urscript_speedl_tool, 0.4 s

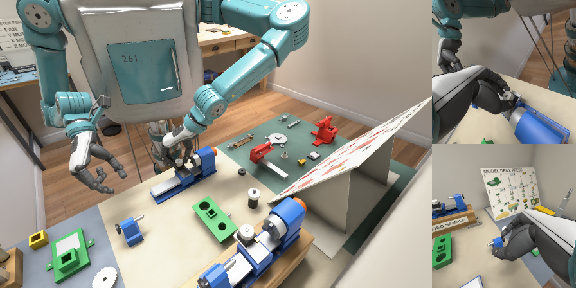R -254 360 335, 63 76 -14, -22 0 -97, 20, tips 16 23 125, 15 72 125, 7 44 74. L -127 422 474, 0 100 0, 99 0 17, 19, tips 15 -31 124, 24 -66 125, 6 -65 125. Base. Camera 503, -2 61 80, 100 3 0

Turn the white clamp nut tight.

speedl(in_tool([0.000, 0.000, 0.000, 0.00, 0.00, 0.00]), a=5) # right
rq_move(201) # right
set_thumb([0.000, 0.000, 0.000]) # right
set_index([0.000, 0.000, 0.000]) # right
set_middle([0.000, 0.000, 0.000]) # right
speedl(in_tool([0.005, -0.001, 0.000, -0.01, 0.02, -1.07]), a=5) # left
rq_move(187) # left
set_thumb([0.000, 0.006, 0.000]) # left
set_index([0.000, -0.008, 0.000]) # left
set_middle([0.000, -0.010, 0.001]) # left
set_base([0.000, 0.000, 0.000])
